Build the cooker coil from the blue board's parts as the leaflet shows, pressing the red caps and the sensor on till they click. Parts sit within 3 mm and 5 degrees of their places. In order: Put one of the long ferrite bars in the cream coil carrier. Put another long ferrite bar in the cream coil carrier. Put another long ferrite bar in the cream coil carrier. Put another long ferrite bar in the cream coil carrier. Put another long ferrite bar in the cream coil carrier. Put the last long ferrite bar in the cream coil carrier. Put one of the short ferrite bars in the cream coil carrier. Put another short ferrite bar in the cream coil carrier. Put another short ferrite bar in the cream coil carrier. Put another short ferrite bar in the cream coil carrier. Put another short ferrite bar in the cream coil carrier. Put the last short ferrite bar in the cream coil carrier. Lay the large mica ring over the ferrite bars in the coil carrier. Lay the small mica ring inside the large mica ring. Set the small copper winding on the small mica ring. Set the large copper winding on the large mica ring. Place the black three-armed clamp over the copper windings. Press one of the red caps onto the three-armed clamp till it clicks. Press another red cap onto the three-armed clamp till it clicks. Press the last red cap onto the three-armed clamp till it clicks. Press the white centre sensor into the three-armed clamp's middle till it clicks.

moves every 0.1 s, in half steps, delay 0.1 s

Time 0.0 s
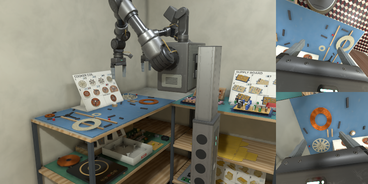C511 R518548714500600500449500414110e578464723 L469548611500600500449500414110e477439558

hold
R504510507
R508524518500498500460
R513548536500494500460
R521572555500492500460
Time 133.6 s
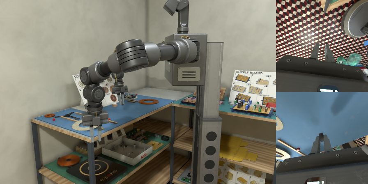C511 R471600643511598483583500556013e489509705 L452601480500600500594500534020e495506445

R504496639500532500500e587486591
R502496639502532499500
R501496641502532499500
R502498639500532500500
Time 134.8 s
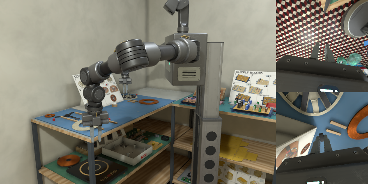C511 R472598726499598478600500495013e528505733 L452601480500600500594500534020e495506445

R501520584502514499500
R499532548
R497530520502502499500
R497518504
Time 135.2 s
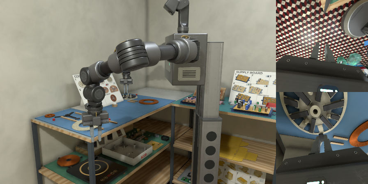C511 R472603742498598479599500486013e525508732 L452601480500600500594500534020e495506445

R499508498
R502504499
hold
R499502498
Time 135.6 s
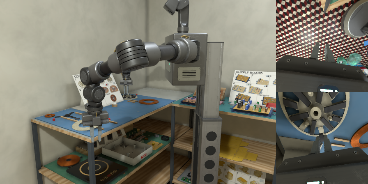C511 R473604742497598479599500486013e525509731 L452601480500600500594500534020e495506445

hold
hold
hold
R500516500
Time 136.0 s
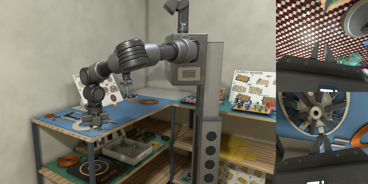C511 R472604741497598479599500486013e524509731 L452601480500600500594500534020e495506445

R501532502
R500538500
R500532500
R500524500
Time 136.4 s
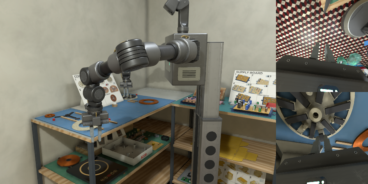C511 R472611742498598479599500486013e522512730 L452601480500600500594500534020e495506445

R500516500
R500510500
R500506500
hold
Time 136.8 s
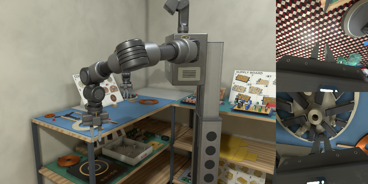C511 R472613742498598479599500486013e522514730 L452601480500600500594500534020e495506445

hold
R500500500500500500510
R500500500500502500506
hold
hold
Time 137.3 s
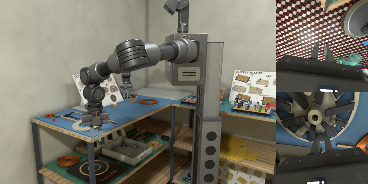C511 R472613742497598479599500486019e522514730 L452601480500600500594500534020e495506445

R500490500
R502468499
R501448481503492501500
R504438450507478501500
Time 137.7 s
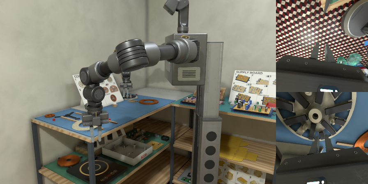C511 R472608741497598480599500487019e524510731 L452601480500600500594500534020e495506445

R504444413509464500500e521464513
R499458388512456500500e506470503
R488472376514450501500
R476482374513450502500
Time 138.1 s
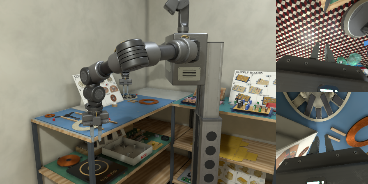C511 R472599720501599489599501516019e526504732 L453601480500600500594500534020e495506445

R460490376510450501500
R451496379508452502500
R438502381506454503500e402496443
R430508386506454503500e394496429
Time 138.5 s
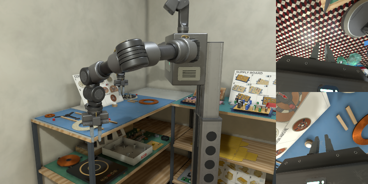C511 R462598695502600496587500549019e509504724 L452601480500600500594500534020e495506445

R425510391506456503500
R424512392505458504500
R424514392506460506500
R424514392505460509500
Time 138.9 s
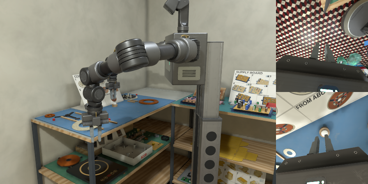C511 R448600675500600500571500571019e494504711 L452601480500600500594500534020e495506445

R424514392506462510500
R423514390507464512500e434508395
R426514388509466516500e441504391
R428512387510468517500
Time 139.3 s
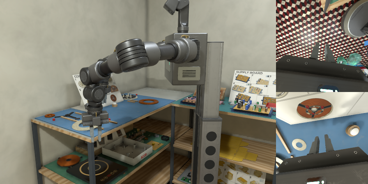C511 R431603649491599505547500588019e475507684 L452601480500600500594500534020e495506445

R428506387507466521500
R429504384507460521500
R431498385504456520500
R431494380503454521500
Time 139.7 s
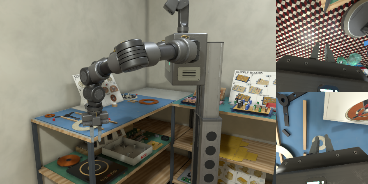C511 R417604628478597506524500597019e469508667 L452601480500600500594500534020e495506445

R433492384500454521500
R435490387500452521500
R447498413500462516500
R461512446499476510500
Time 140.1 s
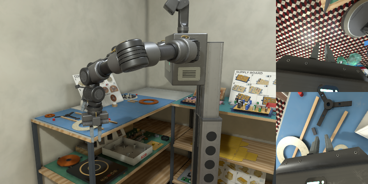C511 R403603603463593496489500599019e467510645 L452601480500600500594500534020e495506445

R475522475498488505500
R485518494
R494512501
hold
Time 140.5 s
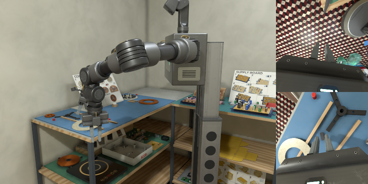C511 R399606600461592494484500599019e467514640 L452601480500600500594500534020e495506445

R500502500
hold
hold
hold
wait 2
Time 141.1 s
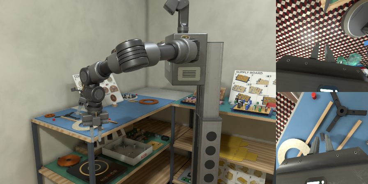C511 R399607600461592494484500599019e467514640 L452601480500600500594500534020e495506445

R501500502
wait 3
R489512497500502500500
R481524495
R485528494
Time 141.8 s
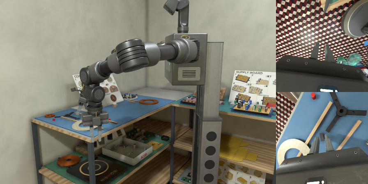C511 R398608600461592494485500599019e468517637 L452601480500600500594500534020e495506445

R492524498
R498520501
R501514502
R501508502
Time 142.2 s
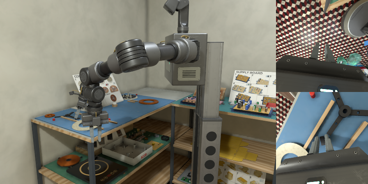C511 R396613599461592494485500599019e469521634 L452601480500600500594500534020e495506445

R500506500500500500488
hold
hold
hold
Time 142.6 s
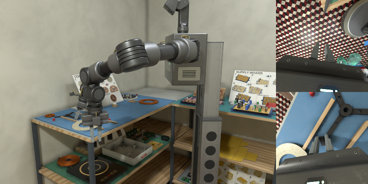C511 R396614599461592494485500599014e469521634 L452601480500600500594500534020e495506445

hold
hold
R503496501
R508480502
